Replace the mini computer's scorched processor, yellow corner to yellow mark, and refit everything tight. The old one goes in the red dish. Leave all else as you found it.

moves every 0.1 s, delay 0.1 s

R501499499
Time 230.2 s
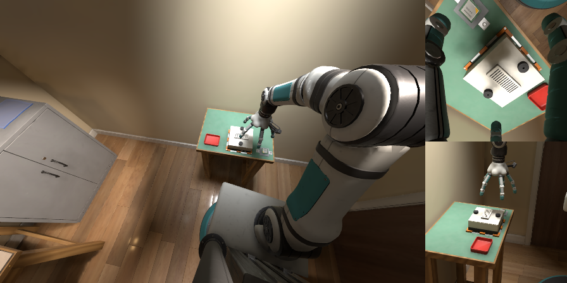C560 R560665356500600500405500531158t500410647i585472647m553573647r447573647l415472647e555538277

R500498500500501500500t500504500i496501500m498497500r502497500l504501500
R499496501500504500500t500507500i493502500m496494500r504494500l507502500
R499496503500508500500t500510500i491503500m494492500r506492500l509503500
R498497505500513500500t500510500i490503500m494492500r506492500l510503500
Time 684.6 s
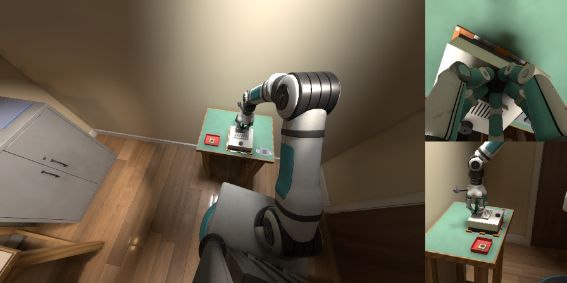C560 R548690381500600500575500434021t500482646i517494647m511515646r489515647l483494646e551558305

R501499499501537500500t500499499m500501499r500500499
R500499499500523500500i501500500m500501500r500501499l500499500
R500499499500510500500t500498500i502499500m501502500r499501500l499499500
Rt500496500i504499500m502504500r497503499l497498499
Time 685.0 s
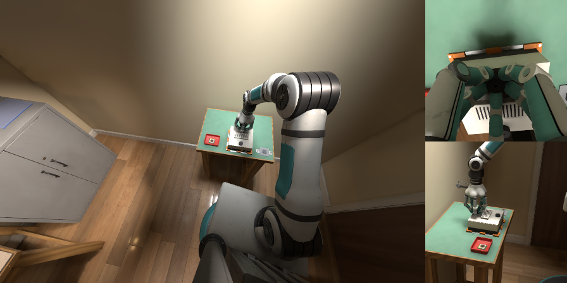C560 R548690381500600500530500405024t500480646i518494647m512516647r488516647l481494647e551558305

Rt500497500
Rt500498500i504499500r498502500l498499500
R501499498500493500500m501501500
R501500498500482500500t500499500
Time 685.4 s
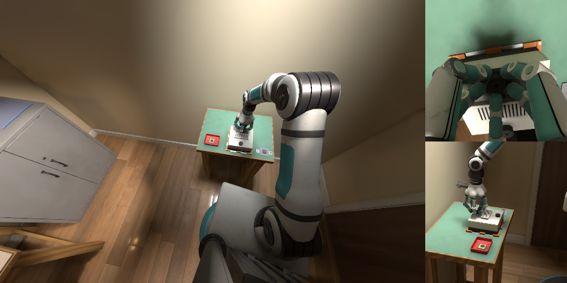C560 R548690381501600500528500404031t500477646i522493647m514519647r486519646l478493646e551558305

R501500499500468500500l499500500
R500500499500455500500r501500500
R500499499500448500500i500500499
R501499498500447500500
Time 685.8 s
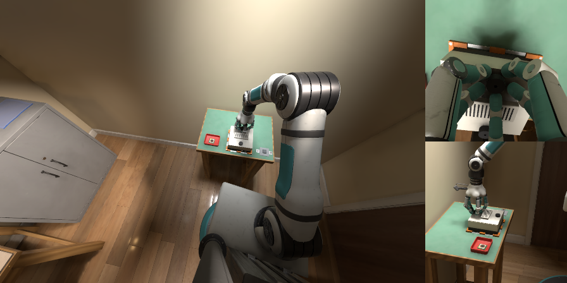C560 R548690381500600501566500425032t500476646i523493647m514519647r485519647l478492646e551558305

R501499498500447500500
R501499499500446500500
R500499499500446500500
R500499499500447500500
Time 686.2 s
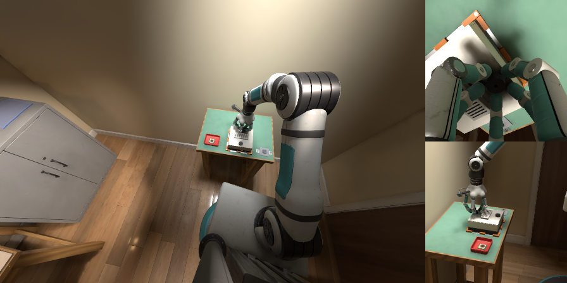C560 R548690381500600501600500494032t500476646i523493646m514519647r486519647l477492646e551558305

R501499499500447500500
R501499499500446500500
R501499499500446500500
R500498499500446499500
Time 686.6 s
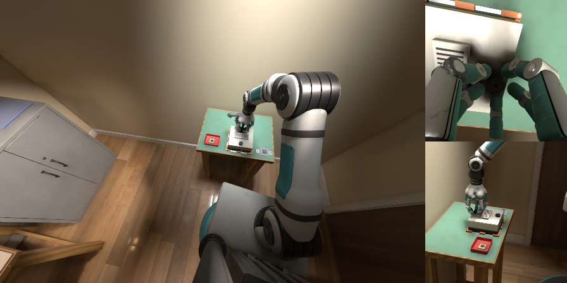C560 R548690381500600501575500566032t500476646i523493646m514519647r486519647l477492646e551558305

R500498499500447499500
R500499498500447500500
R501499499500446500500
R501499499500446500500
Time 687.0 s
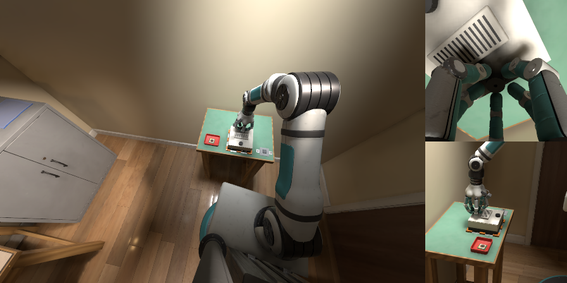C560 R548690381500600501506499600032t500476646i523493646m514519647r486519647l477492646e551558305

R501499499500447500500
R501499499500447500500
R500499499500446499500
R500499499500446499500
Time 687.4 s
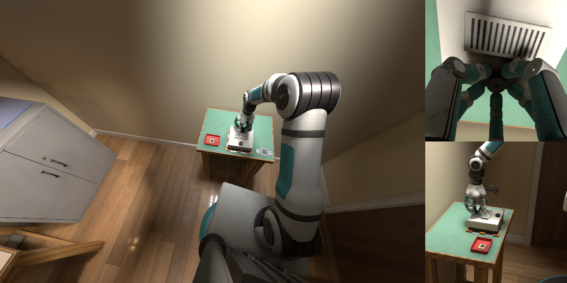C560 R548690381500600500433499575032t500476646i523493646m514519647r486519647l477492646e551558305

R500499498500446500500
R501499499500447500500
R501499499500447500500
R501499499500446500500
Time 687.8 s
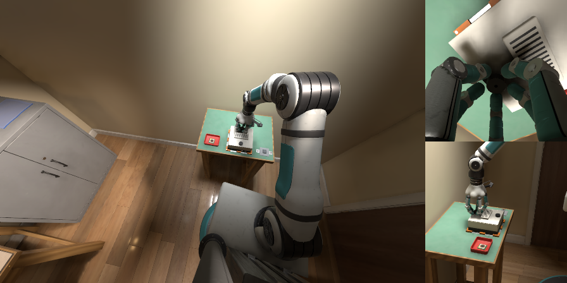C560 R548690381500600500401500515032t500476646i523493646m514519647r486519647l477492646e551558305

R501498499500446500500
R500498499500447500500
R500499499500447500500
R500499499500450500500t500502500i498500500m498498500r502497500l502501500
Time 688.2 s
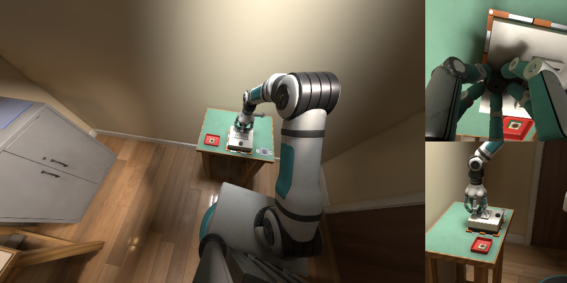C560 R548690381500600500426500433032t500476646i523493646m514519647r486519647l477492646e551559306

R501499499500460500500t500505500i495502500m497496500r503495500l505502500
R501499499501472500500t500506500i492503500l508503500
R501499499501486500500i496501500m497496500r503495500l504501500
R501499498500500500500t500504500i495501500m497496500r501499499l505501500
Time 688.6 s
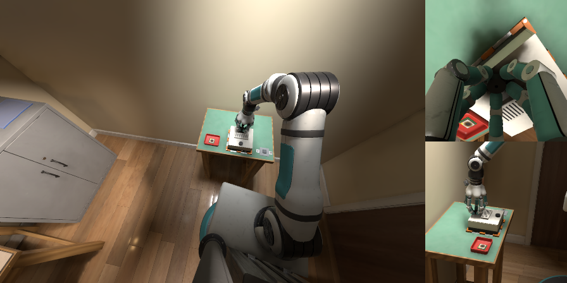C560 R548690381500600500476500403024t500480646i519494646m512517647r488516647l481494647e551559306

R501499498500515500500t500501500i498500499m498497499r503497498l503501499
R501499499500528500500t500504497i493502496m496494496r505494495l508503496
R500499499500541500500t500507496i489504494m493491493r508490494l512504493
R500499499500550500500t500508495i489505493m493490493r508489493l513504492
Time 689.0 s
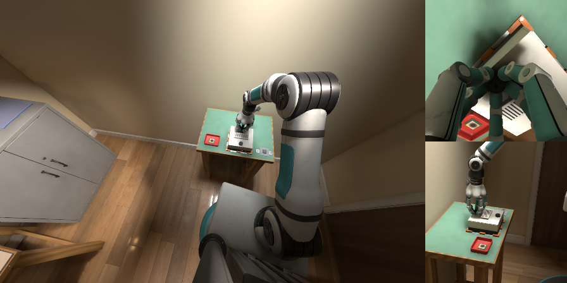C560 R548690381500600500460500408022t500482647i517494647m511515647r489515647l482495647e551558305

R501498499501553500500
R501498499501554500500r507490494l512503493
R501498499500554500500m492491494
R501498499500554501500t500507497
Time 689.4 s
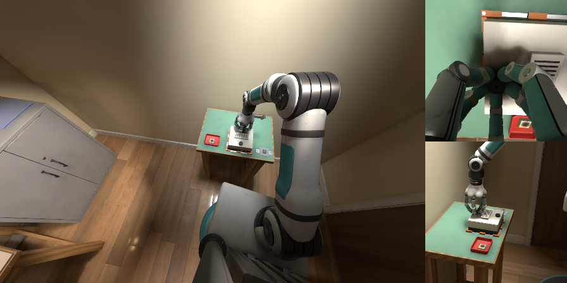C560 R548691381501600500412501452020t500482646i517494646m511515646r489514646l483495646e551558305

R501498499500554500500
R500498499500554500500
R500498499501553500500
R501498499501553500500
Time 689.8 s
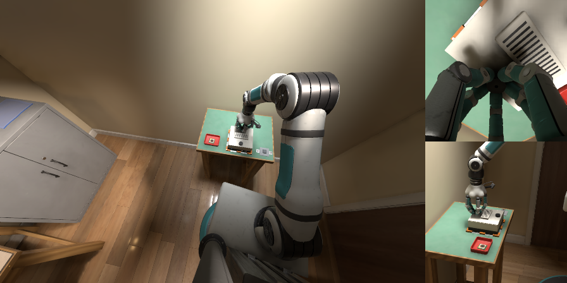C560 R548691381500600500408500538020t500482646i517494646m511515646r489514646l483495646e551559306

R501498499500554500500
R501498499500554501500
R501498499501553500500
R501498499501553500500
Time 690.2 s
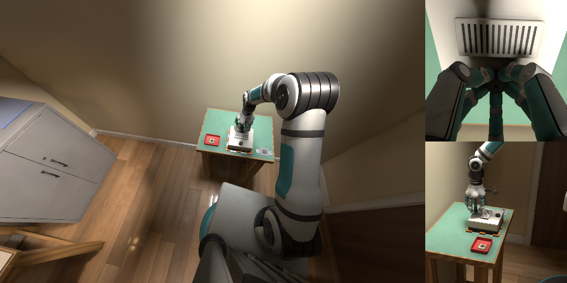C560 R548691381500600500462500592020t500482646i517494646m511515646r489514646l483495646e551559306

R500498499500554500500i489505494r506490495l512502494
R501498499500554501500
R501498499500554501500
R501498499501554500500
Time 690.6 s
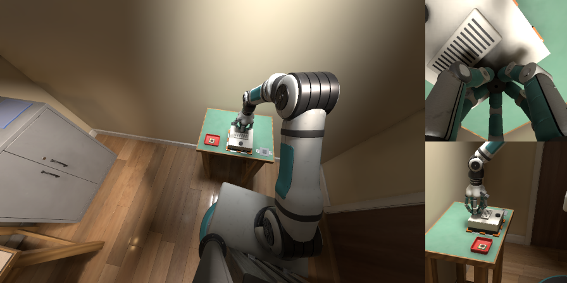C560 R548691381500600500539500592020t500482646i517494646m511515646r489514647l483494646e551559306

R501498499500553500500
R501498499500553500500
R501498499500554500500
R500498499501554500500
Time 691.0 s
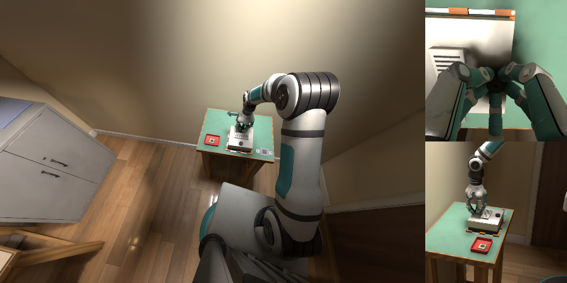C560 R548691381500600500593500538020t500482646i517494646m511514646r489513647l483494646e551559306

R501498499501554500500
R501498499501553500500
R501498499500553500500t500506497i493503496m494494496r505494496l509503495
R501498499500554500500t500502499i498501499m498498499r502498499l503501499
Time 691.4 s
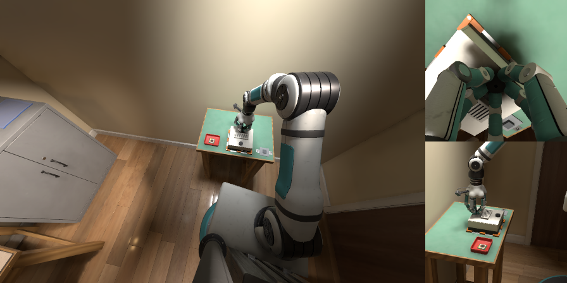C560 R548691381500600500592500461020t500482646i517495646m511514646r489513647l483494646e551559305

R501498499500552500500t500499500i501500500m501500500r500501500l499500500
R501498499501543500500m501501500
R500498499501532500500t500499500i501500500r500501500
R500499499500518500500t500499500i501500500r499500500l500499500
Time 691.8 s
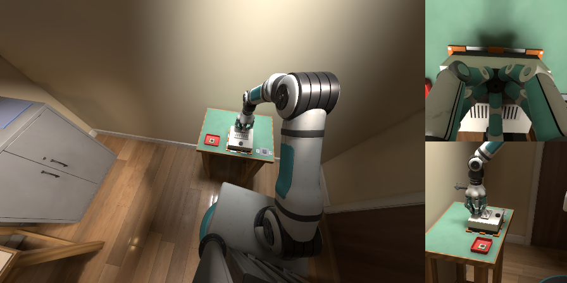C560 R548690381500600500543500410023t500480647i518494646m512516647r488515647l481494647e551559306

Rt500497499i503499499m502503499r498502499l498498499
Rt500497500i503499500r497502499l497498499
Rm502503500
R501499498501498500500r498503500
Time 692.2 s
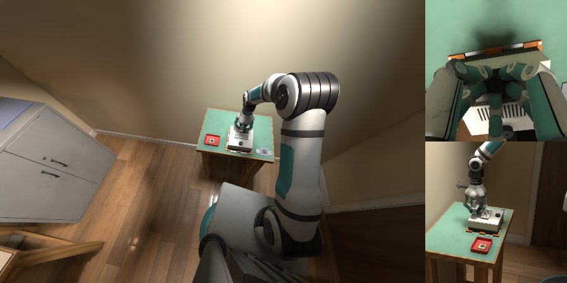C560 R548690381500600500528500404028t500478646i520493646m513517646r487517647l480493646e551559306

R501499499500488500500t500499500i502500500r500502500
R501498499500476500500t500499500l499500500
R500499499500463500500i501500500
R500499499500453500500
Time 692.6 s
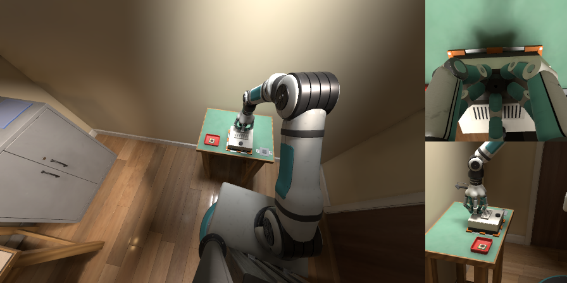C560 R548690381500600500544500410031t500477646i522493646m514519646r485519647l478492646e551559306

R501499499500448500500
R501499499500446500500
R501499499500446500500
R500499498500446500500
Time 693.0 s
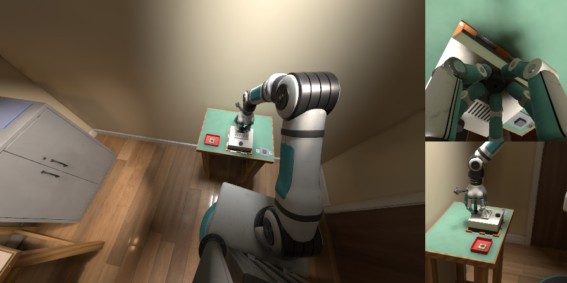C560 R548690381500600500593500463032t500476646i522493646m514519646r486519647l477492646e551559306

R501499499500447500500
R501499499500447500500
R501499499500446500500
R500499498500446500500
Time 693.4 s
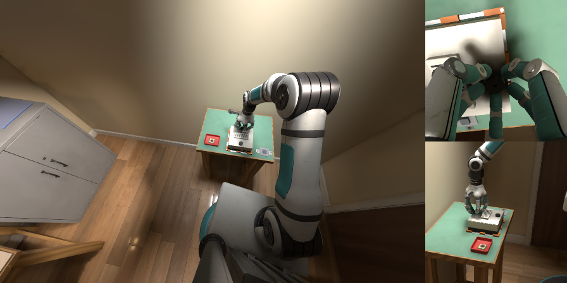C560 R548690381500600501592499540032t500476646i522493646m514519646r486519647l477492646e551559306

R500498499500447500500
R500499499500447500500
R501499499500446500500
R501499498500446499500
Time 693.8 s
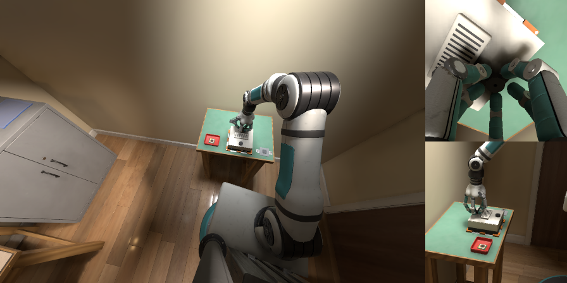C560 R548690381500600501537499593032t500476646i522493646m514519646r486519647l477492646e551559305

R501499499500446499500
R500499499500447500500
R501499499499447500500
R501499499500446500500
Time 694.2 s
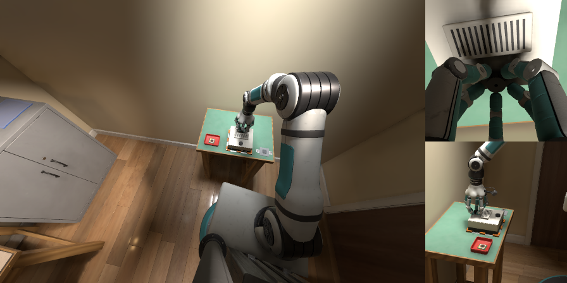C560 R548690381500600501469500595032t500476646i522493646m514519646r486519647l477492646e551559306

R500499499500446500500
R500498499500447500500
R500498499500447500500
R501499499500446500500
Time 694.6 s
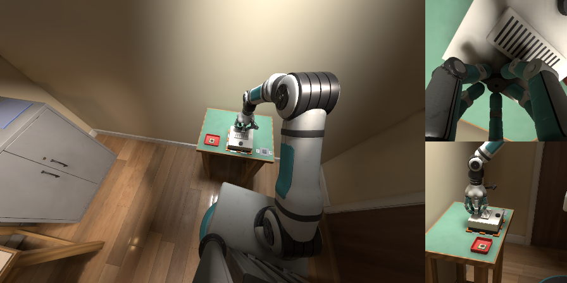C560 R548690381500600500407500536032t500476646i522493646m514519646r486519647l477492646e551559306

R501499499500446500500
R501499499500446500500
R500499499501447500500
R500499498501447500500
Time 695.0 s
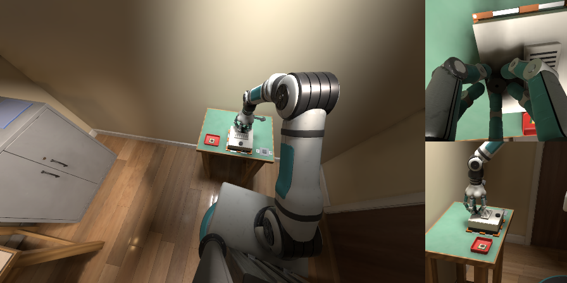C560 R548690381500600500405500468032t500476646i522493646m514519646r486519647l477492646e551559306

R501499498500447500500r501500500
R501499499500454500500t500504500i497501500m498497500r503497500l503502500
R501499499500464500500t500505500i494502500m497497500r503496500l506503500
R500499499500478500500i496501500m497496500r503496500l508503500
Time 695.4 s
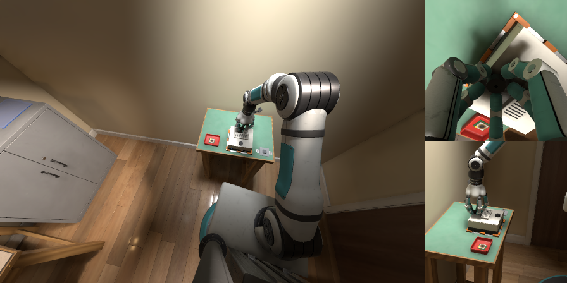C560 R548691381500600500461500408031t500477646i522493646m514519646r486519647l478492646e551559306

Rt500505500i496501500m497496500r503496500l504501500
R501499499500506500500t500505500i496501500m497496500r503495500l499500500
R501499499500520500500t500502499i497501499m498497498r502497498l503501498
R501499499501534500500t500504497i493502496m495494495r505493495l509503495
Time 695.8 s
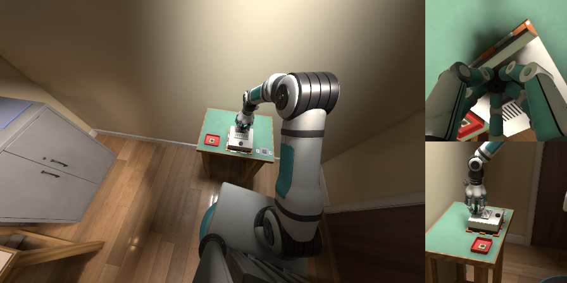C560 R548690381500600500476500403022t500482647i518494647m512516647r489516648l482494647e551559306

R501499499501546500500t500507495i489504493m493490493r507489492l514504493
R501499499500552500500t500506496i491503495m494492495r506491494l511503495
R501498499500553500500t500506496i490504494m493491494r506490493l511504494
R501498499500553500500t500507497l511504494
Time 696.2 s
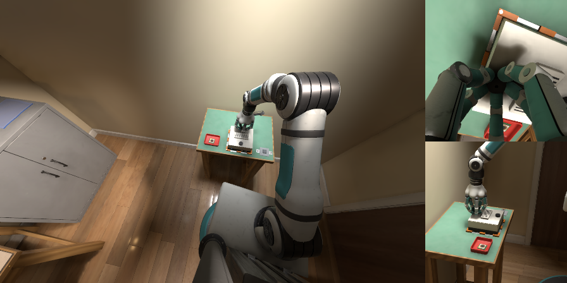C560 R548691381500600500424500435020t500483646i517494646m511515646r490515646l483494646e551559306

R500498499500554500500
R500498499500554500500r506490494
R500498499501553500500t500507496
R501498499501553500500
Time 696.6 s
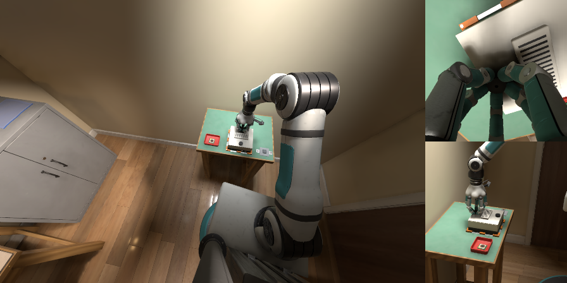C560 R548691381500600500400500508020t500483646i517494646m511515646r490515646l483494646e551559306

R501498499500554500500
R501498499500554501500
R500498500501554501500
R500498500501554500500
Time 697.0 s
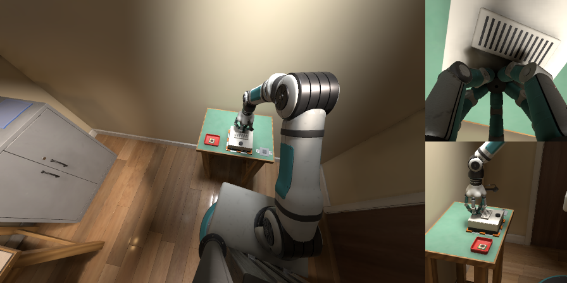C560 R548691381500600500435500576020t500483646i517494646m511515646r490515646l483494646e551559306

R500498500500553500500
R501498500500553500500
R501498500501554500500
R501498500501554500500i490506494r505490495
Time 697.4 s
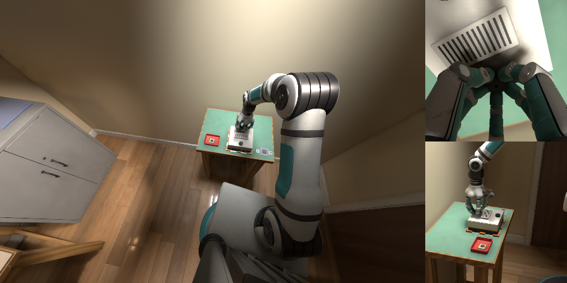C560 R548691381500600500508500600020t500482646i517494646m511515646r490515646l484494646e551559306

R501498500501554501500
R501498500501554501500
R501498500500553500500
R501498500500553500500
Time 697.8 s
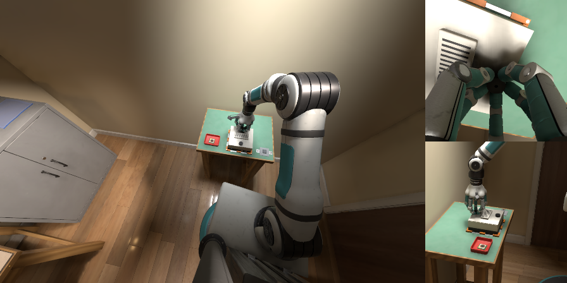C560 R548691381500600500577500564020t500482646i517494646m511515646r489514646l483494646e551559306

R501498499501554500500
R501497499501554500500
R501498499500553500500
R501498499500553500500
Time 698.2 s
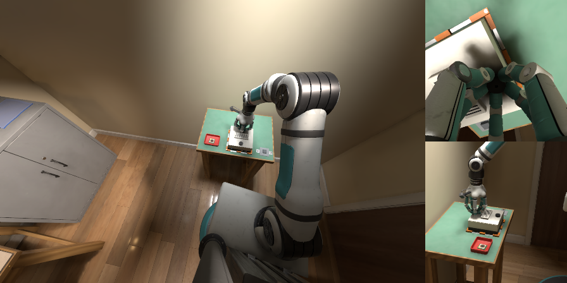C560 R548691381500600500600500491020t500482646i517495646m511515646r489514646l483494646e551559306

R501497499501554500500t500504498i495502497m497496497r503495497l505503497
R501498499501554500500t500499500i500500501m500499500r500499500l501500500
R501498499500549500500i501500500m500501500r500501500l499500500
R501498499500539500500t500499500i501500500m500501500
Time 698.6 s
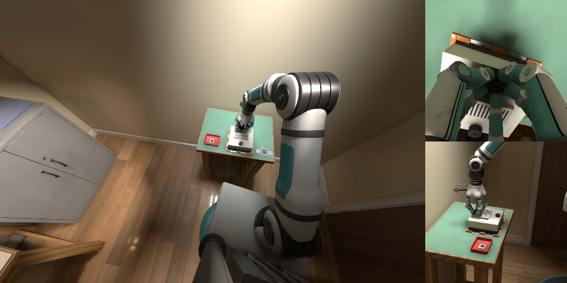C560 R548691381500600500564500423021t500482646i517494646m511515646r489515647l482494646e551559305

R501498499500526500500i501500499m501501499r500501499l500500499
R501499499500512500500t500499499i501500499r499500499l500499499
Rt500497500i503499500m502502500r498502500l498498500
R500499499t500497500r497502499l497498499
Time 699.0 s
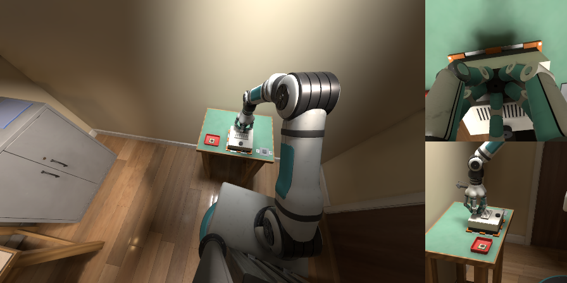C560 R548690381500600500528500404024t500481646i519494646m512516646r488517647l481493646e551559306

R500498499501500500500r498501500l498499500
Rr499501500l498500500
R501499498500500500500t500499501i501500501m501501501
R501500498500495500500r500501500
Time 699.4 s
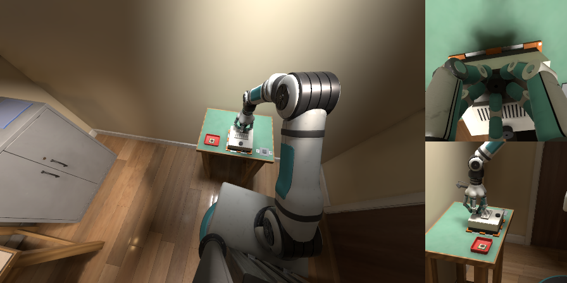C560 R548690381500600501528501404029t500478646i521493646m513518646r486518646l479492646e551558305

R501500498500484500500t500499500i501500500
R500499498500471500500t500499500
R500499498500458500500
R500500499500450500500
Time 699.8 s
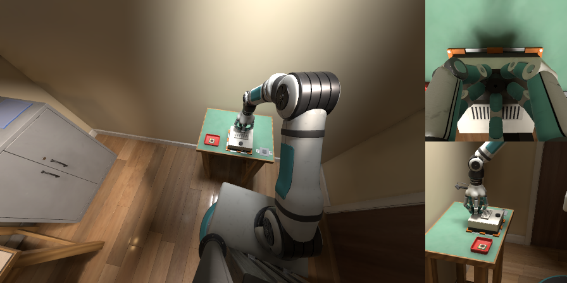C560 R548691381500600500549500413031t500477646i522493646m514519647r486519646l478492646e551558305

R501500499500447500500
R501499499500446500500
R501498499500446500500
R500499499500447500500
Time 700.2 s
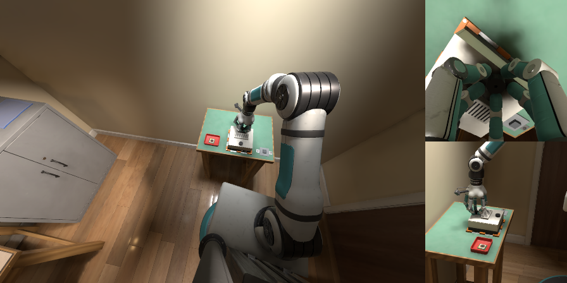C560 R548691381500600501596500471032t500476647i522493646m514519647r486519646l478492646e551559306

R500499499500447500500
R501499498500446500500
R501499499500446500500
R501499499500447500500
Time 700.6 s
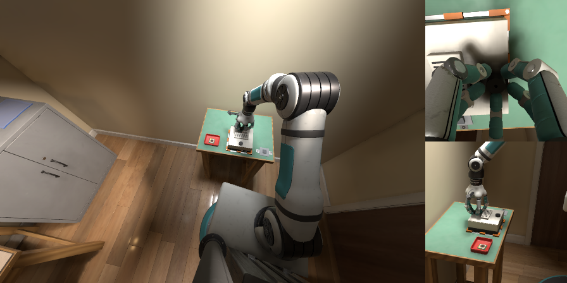C560 R548691381500600500588500547032t500476647i522493646m514519647r486519646l478492646e551559305

R500499499500447499500
R500499499500446499500
R500499499500446500500
R501499499500447500500
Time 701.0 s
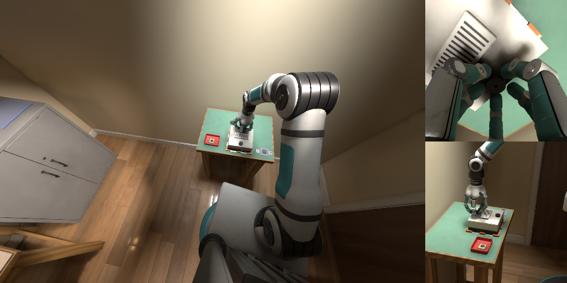C560 R548691381501600500529499596032t500476647i522493646m514519647r486519646l478492646e551559306

R501498498500447500500
R501498498500446500500
R501499499500446500500
R501499499500447500500
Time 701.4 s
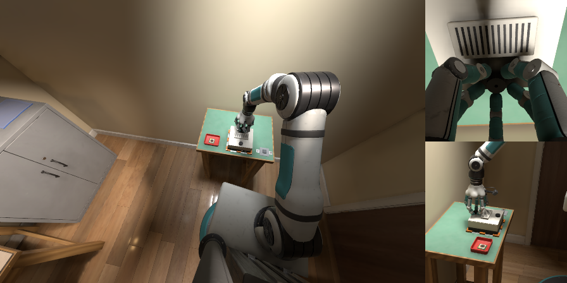C560 R548691381500600501462500592032t500476647i522493646m514519647r486519646l478492646e551558305

R500499499500447499500
R500499499500446499500
R500499499500446500500
R501499499500447500500
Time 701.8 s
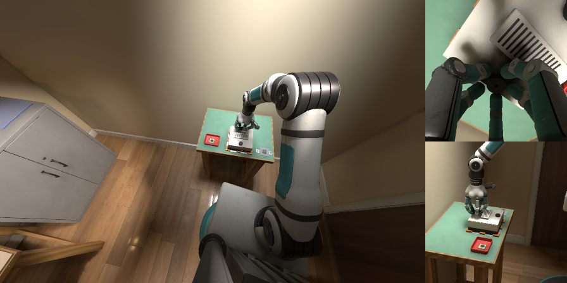C560 R548691381501600500404500529032t500476647i522493646m514519647r486519646l478492646e551559306

R501499499500447500500
R500499499500446500500
R500499499500446500500
R501499499500447500500
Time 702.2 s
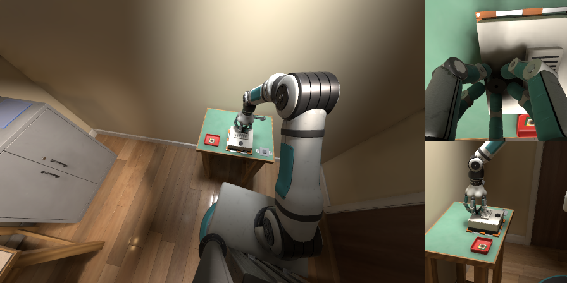C560 R548691381500600500408500461032t500476647i522493646m514519647r486519646l478492646e551559306

R501499498500449500500t500502500i499500501m498498500r501499501l501501501
R501498498500458500500t500505500i496501501m497496500r503496501l504502501
R500498499500469500500t500505500i496501500m497496500r503496500
R500499499500484500500t500505500i494502500m497495500r504495500l505502500
